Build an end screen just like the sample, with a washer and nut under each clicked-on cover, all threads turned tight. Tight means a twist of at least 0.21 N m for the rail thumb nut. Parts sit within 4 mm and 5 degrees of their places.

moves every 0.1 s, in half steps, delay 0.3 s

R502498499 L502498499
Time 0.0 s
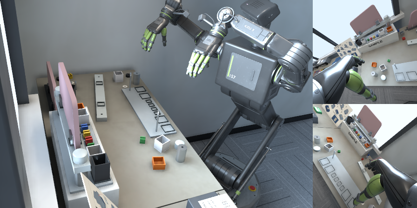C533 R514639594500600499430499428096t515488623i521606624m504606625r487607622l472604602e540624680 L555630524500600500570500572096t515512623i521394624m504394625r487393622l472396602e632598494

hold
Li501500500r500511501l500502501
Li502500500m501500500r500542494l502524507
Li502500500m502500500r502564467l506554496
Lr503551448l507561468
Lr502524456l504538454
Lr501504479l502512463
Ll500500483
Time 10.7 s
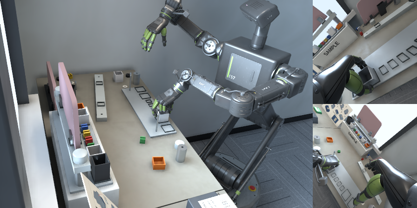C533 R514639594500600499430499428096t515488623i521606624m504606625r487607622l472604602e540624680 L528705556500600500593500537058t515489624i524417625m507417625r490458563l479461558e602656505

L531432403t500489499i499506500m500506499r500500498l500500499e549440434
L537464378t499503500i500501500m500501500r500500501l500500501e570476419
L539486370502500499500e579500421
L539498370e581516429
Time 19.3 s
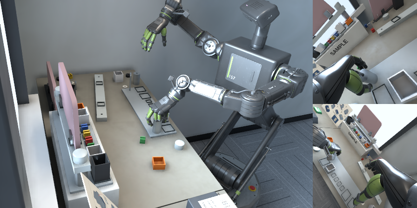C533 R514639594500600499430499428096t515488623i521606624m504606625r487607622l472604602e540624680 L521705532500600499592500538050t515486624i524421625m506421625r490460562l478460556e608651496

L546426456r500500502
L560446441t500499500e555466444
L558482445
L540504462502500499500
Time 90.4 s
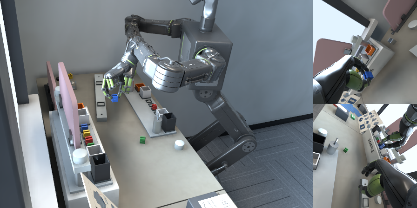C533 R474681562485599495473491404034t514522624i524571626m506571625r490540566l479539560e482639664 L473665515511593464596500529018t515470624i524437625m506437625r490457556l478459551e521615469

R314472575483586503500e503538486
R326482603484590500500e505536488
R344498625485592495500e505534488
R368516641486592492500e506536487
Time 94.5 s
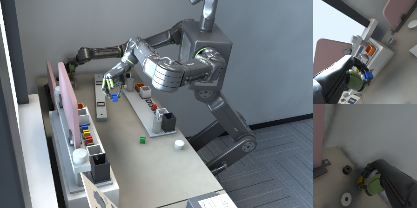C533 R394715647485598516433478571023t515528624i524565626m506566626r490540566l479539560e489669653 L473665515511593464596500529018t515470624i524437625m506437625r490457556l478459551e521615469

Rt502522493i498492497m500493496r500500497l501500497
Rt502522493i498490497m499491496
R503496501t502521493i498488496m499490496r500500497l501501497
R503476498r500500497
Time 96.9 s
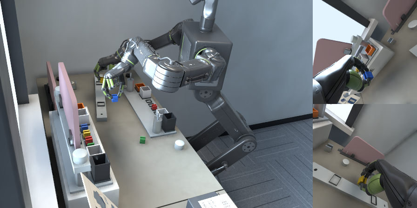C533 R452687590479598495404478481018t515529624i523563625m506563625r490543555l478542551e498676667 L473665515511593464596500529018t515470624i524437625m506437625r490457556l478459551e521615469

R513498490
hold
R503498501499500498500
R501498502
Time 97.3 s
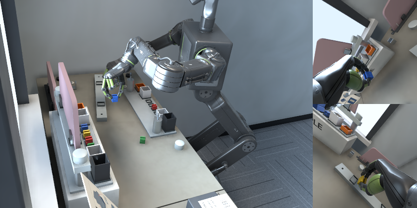C533 R463687578481598490412478457018t515529624i523563625m506563625r490543555l478542551e498677664 L473665515511593464596500529018t515470624i524437625m506437625r490457556l478459551e521615469

hold
hold
hold
B496500499
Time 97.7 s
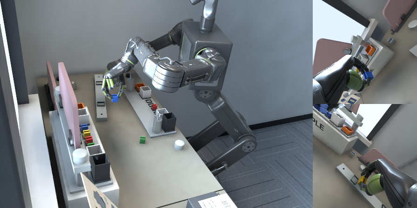C533 R464687578482598489412479457018t515529624i523563625m506563625r490543555l478542551e498677664 L473665515511593464596500529018t515470624i524437625m506437625r490457556l478459551e521615469

B485500496
B470500492
B457500488
B447501486
B443501485
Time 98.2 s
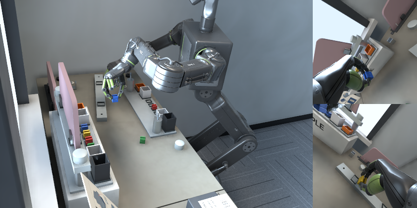C533 R466688579482598490412479458018t515529624i523563625m506563625r490543555l478542551e505677665 L475666516511593464596499528018t515470624i524437625m506437625r490457556l478459551e526615470

B445501485
B453500487
B464500490
B479500494
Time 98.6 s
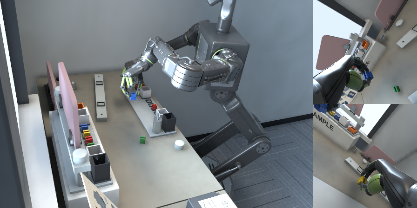C533 R491687586481598490410478461018t515529624i523563625m506563625r490543555l478542551e532677671 L497664523509593463597501524018t515470624i524437625m506437625r490457556l478459551e544615474

hold
hold
hold
Rt501521493m500492498
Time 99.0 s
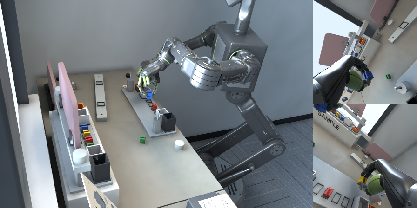C533 R504686590480598491409478464018t515529624i523563625m506563625r490543555l478542551e544677673 L509664526508593463598501521018t515470624i524437625m506437625r490457556l478459551e552615476

hold
hold
hold
Rt502521493m499491496
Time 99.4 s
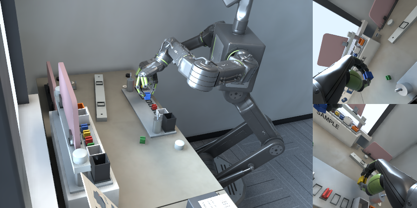C533 R502687589481598491409479464019t515530624i523563625m506563625r490543555l478542551e543677672 L507665526508593463598500521018t515470624i524437625m506437625r490457556l478459551e552615476

hold
hold
R513498499
R526506494502500499500
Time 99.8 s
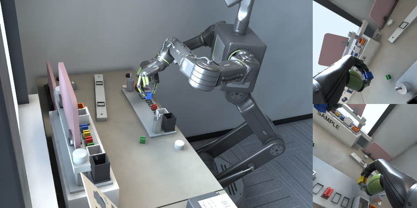C533 R503687589481598491409479464018t514530624i523563625m506563625r490543555l478542551e544677673 L508665526508593463598500521018t515470624i524437625m506437625r490457556l478459551e552615476

R541540490504500495500
R548574488507500491500
R546578487505500492500
R533564490504498495500
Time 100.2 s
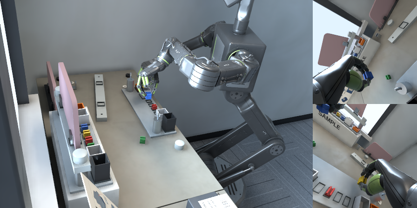C533 R505688589481598491409479464018t514530624i523563625m505563625r490543555l478542551e544678672 L508665526508593463598500521018t515470624i524437625m506437625r490457556l478459551e552615476

R520554495
R512544500e517510509
R505526501
R503510501
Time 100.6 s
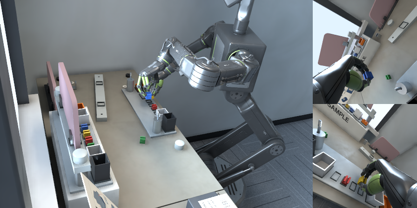C533 R515704586486599495409486462018t514530624i523563625m505563625r490543555l478542551e551686670 L508665526508593463598500521018t515470624i524437625m506437625r490457556l478459551e552615476

hold
hold
hold
R501498502
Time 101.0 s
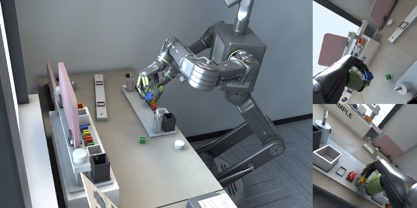C533 R516710586486599495409486462018t514530624i523563625m505563625r490543555l478542551e552687671 L508665526508593463598500521018t515470624i524437625m506437625r490457556l478459551e552615476

R499502503
R499508503498498501500
R501514502
R503512501
R503506501
hold
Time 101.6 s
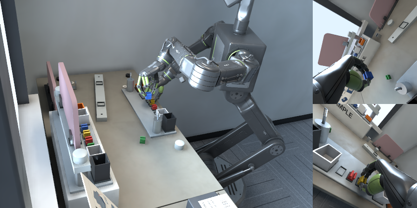C533 R515711586486599495409485462018t514530624i523563625m505563625r490543555l478542551e553687672 L508665526508593463598500521018t515470624i524437625m506437625r490457556l478459551e552615476

hold
hold
Rt502511497i499494498m500495498
Rt500499500i500499500m500499500
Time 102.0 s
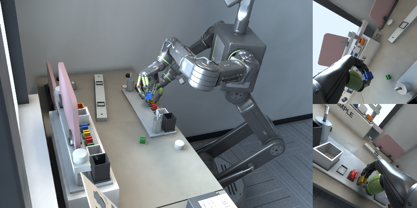C533 R515713586486599494409485461018t514530624i523563625m505563625r490543555l478542551e554687673 L508665526508593463598500521018t515470624i524437625m506437625r490457556l478459551e552615476

Rt500498500i500502500m500502500
Rt500496500i500504500m500504500
Ri500504500m500504500
Ri500503500m500503500
Rm500502500r500499502l500499501
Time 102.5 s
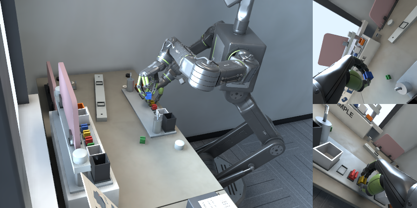C533 R515713586486599495409485461024t514527624i523565625m506565625r490543555l478542551e554687673 L508665526508593463598500521018t515470624i524437625m506437625r490457556l478459551e552615476

Ri500501500r500498506l501498505
R501484502r500498504l500498504
R501458502m501500500r500498507l501499506
R491430508t501494500i500506500m501506500
R468414521501502497500r500499505l501500504
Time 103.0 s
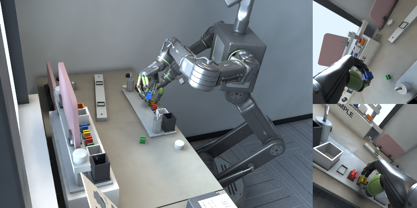C533 R515712586486599495409485461029t514525624i523568625m506569625r490542559l478540554e554687673 L508665526508593463598500521018t515470624i524437625m506437625r490457556l478459551e552615476

R442420539501504497500r500500502l500500502e459450517 L502488508
R418442558501508495500 L502470520e493468516
R402462570501510495500 L504478549500498500500e475444545
R397474573501510495500 L506510585500494500500e451434582
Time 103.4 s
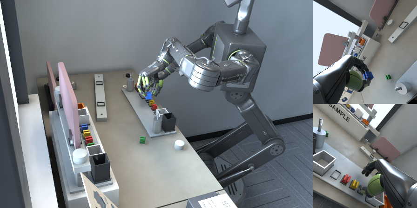C533 R511697589487599495409486462039t515520624i523574626m507574625r490540565l479539559e546680673 L508665526508593463598500521018t515470624i524437625m506437625r490457556l478459551e552615476

R397482573501508495500 L507540605500492500500e431468606
R397482573500508496500 L507554610500492500500e425512612
R397484570501508497500 L509564609500492500500
R397484570502510496500 L509564606500494500500
